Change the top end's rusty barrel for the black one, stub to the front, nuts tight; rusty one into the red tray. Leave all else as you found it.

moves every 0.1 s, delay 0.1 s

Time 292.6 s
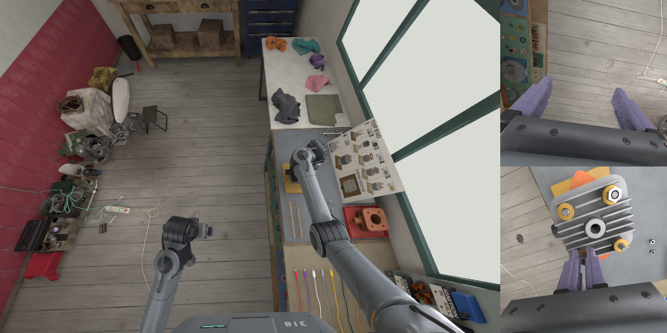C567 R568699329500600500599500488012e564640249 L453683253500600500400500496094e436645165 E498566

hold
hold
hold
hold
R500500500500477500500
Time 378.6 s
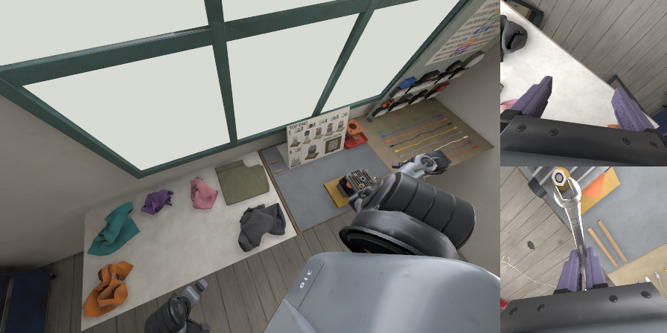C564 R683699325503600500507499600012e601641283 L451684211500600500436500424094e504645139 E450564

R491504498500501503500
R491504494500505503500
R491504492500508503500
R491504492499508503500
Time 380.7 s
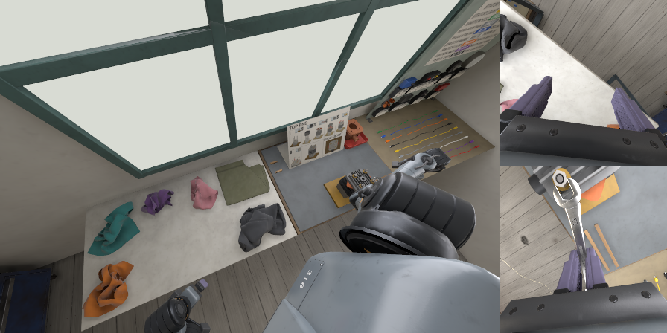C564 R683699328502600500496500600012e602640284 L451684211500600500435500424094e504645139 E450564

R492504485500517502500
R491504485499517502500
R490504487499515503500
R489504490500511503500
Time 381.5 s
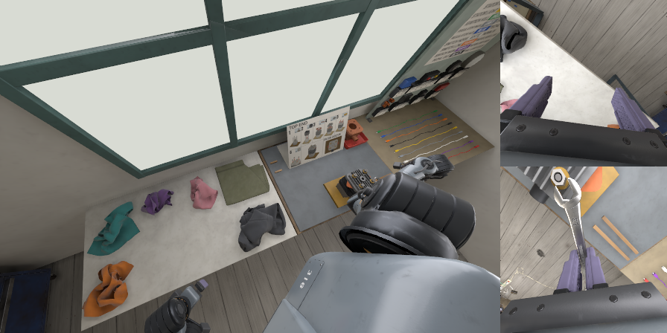C564 R683699321503600500525499597012e600642281 L451684211500600500435500424094e504645139 E450564

R486505506500491503500
hold
hold
hold
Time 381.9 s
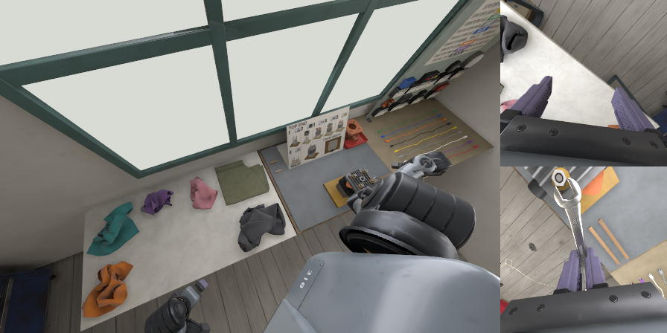C564 R683698324504600501513498599012e600642282 L452684211500600500436500424094e504645139 E450564

R492506500
R497506501
R502505501499499503500
R505503501
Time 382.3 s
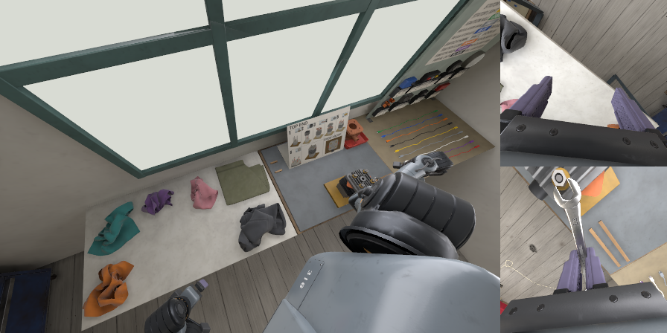C564 R683699324501600501512499599012e602641283 L451684211500600500436500424094e504645139 E450564

R506500501
hold
hold
hold
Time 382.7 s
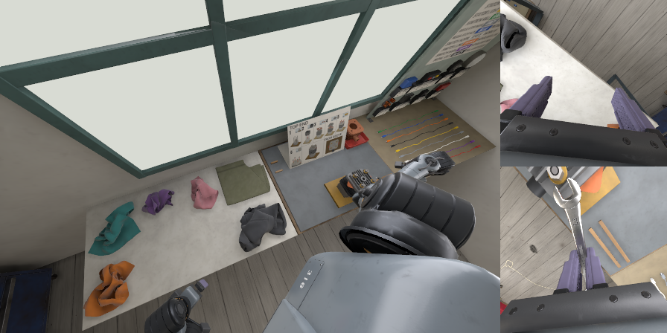C564 R685700324500600500512500599012e604639285 L451684211500600500435500424094e504645139 E450564

R499489501
R496480501
R485480504
R471485506
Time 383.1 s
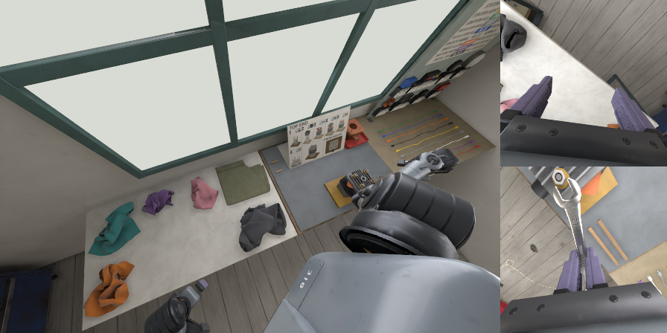C564 R684694325501600500512500599012e604640284 L451684211500600500435500424094e504645139 E450564

R460490509
R455493511
R454495511
R456496510
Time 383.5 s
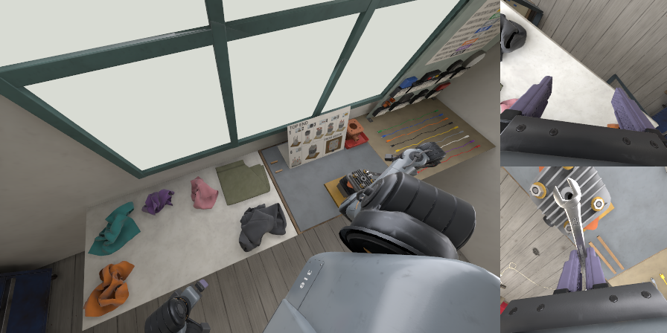C564 R666690329501600500512500599012e594645279 L451684211500600500435500424094e504645139 E450564

R466497508
R479498505
R491499502
R497499501
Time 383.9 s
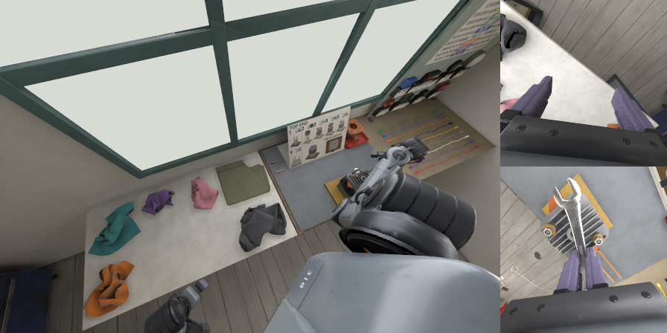C564 R653689332501600500512500599012e587649274 L451684211500600500435500424094e504645139 E450564

hold
hold
R510502499
R521505498
R531506497
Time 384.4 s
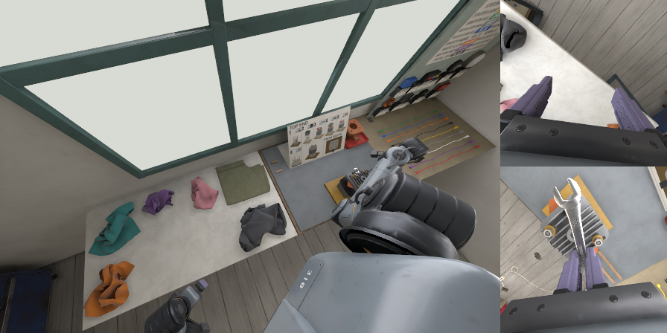C564 R654689332500600500512500599012e587649274 L451684211500600500436500424094e504645139 E450564

R534507496
R529505496
R519503497
R509502499
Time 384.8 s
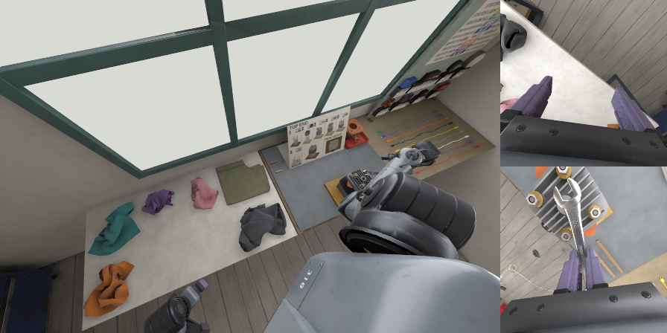C564 R667692330500600500512500599012e594645280 L451684211500600500436500424094e504645139 E450564

hold
hold
hold
R508501497
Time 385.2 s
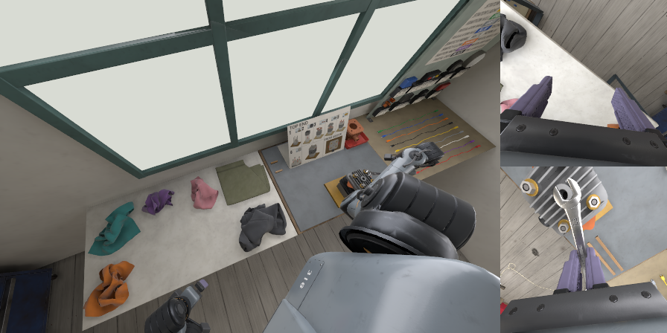C564 R670693330500600500512500599012e595645281 L451684211500600500435500424094e504645139 E450564

R518502493
R528502490
R531504489
R526507491
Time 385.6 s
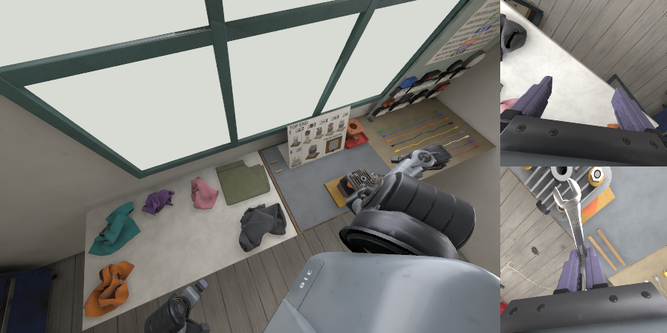C564 R679694326500600500512500599012e599642282 L451684211500600500435500424094e504645139 E450564

R517511494
R508513497
R503512498
R500507500
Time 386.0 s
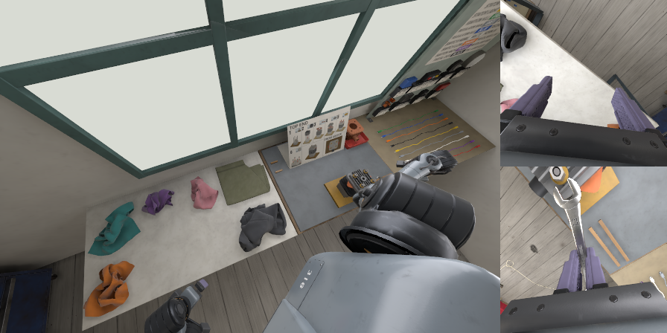C564 R685699324500600500512500599012e604639284 L451684211500600500436500424094e504645139 E450564

hold
hold
hold
R497500499
R495500499
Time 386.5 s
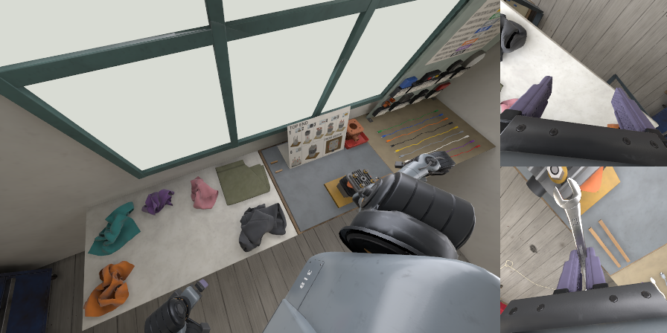C564 R685700324500600500512500599012e604639285 L451684211500600500435500424094e504645139 E450564

R494500499
R495500499
R497500498
R498500497
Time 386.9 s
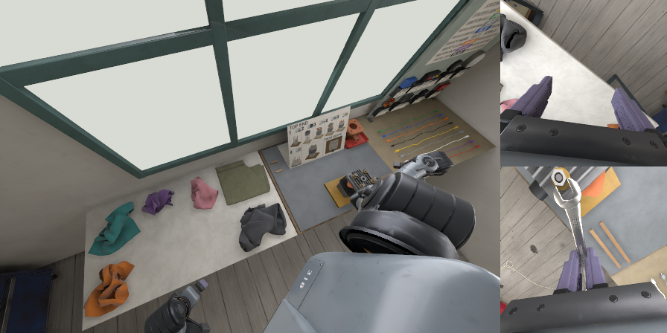C564 R683700324501600500512500599012e602640284 L451684211500600500435500424094e504645139 E450564

hold
R499500499
R499500502
R499500504
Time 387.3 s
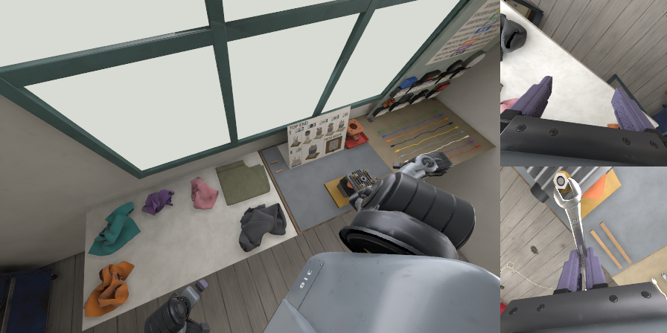C564 R682700323500600500513500599012e602641283 L451684211500600500435500424094e504645139 E450564

R499500503
R498499500
R496500499
R496500498
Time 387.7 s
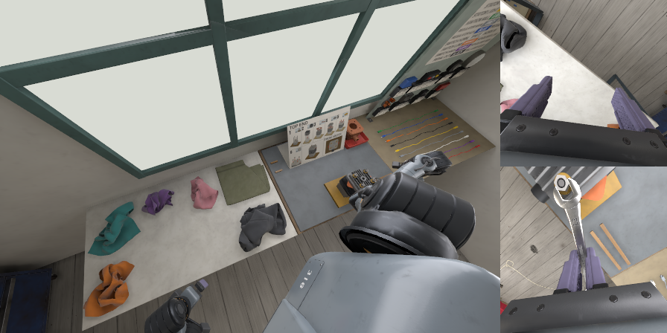C564 R682700324500600500511500599012e601641283 L451684211500600500436500424094e504645139 E450564

R496500498
R497500499
hold
hold
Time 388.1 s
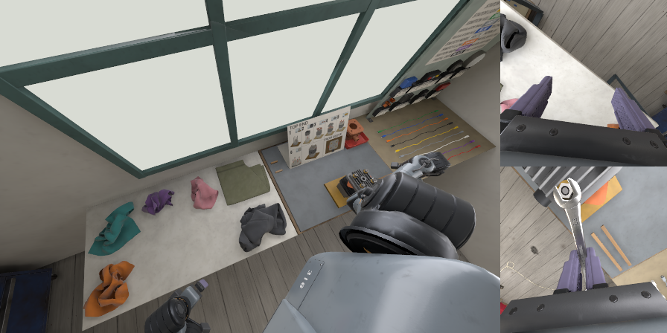C564 R680700323500600500512500599012e600642282 L451684211500600500435500424094e504645139 E450564

hold
R498499491500512500500
R496499482500524500500
R492501477500531501500
R489501474500535501500
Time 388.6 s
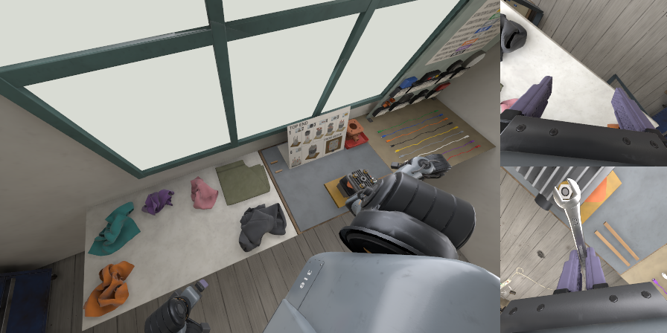C564 R679699320501600500529499596013e598643280 L451684211500600500436500424094e504645139 E450564

R484501475500537501500
R481501477499537501500
R478501480499536501500
R476501483499535501500
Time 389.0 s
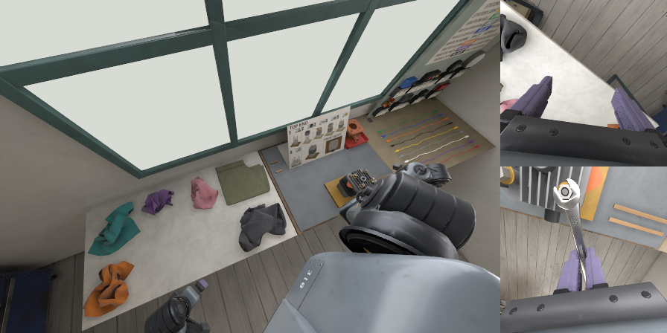C564 R674699310501600501573499569013e593647274 L451684211500600500435500424094e504645139 E450564

R475501486499533502500
R475501490499531502500
R475501493499529502500
R476501495500527502500
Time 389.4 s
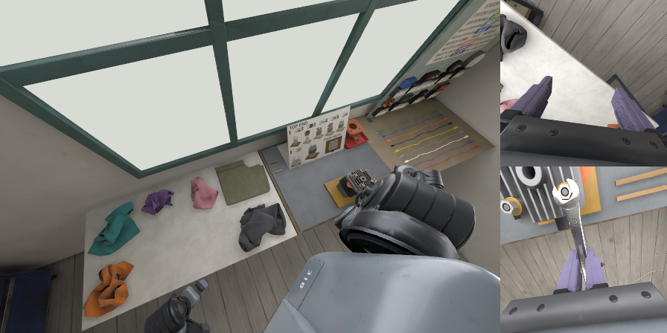C564 R665699305502600501596498528013e588649266 L451684211500600500435500424094e504645139 E450564

R477502497500523502500e492502486
R479502499500520502500
R481502501500518502500
R482502501500516503500
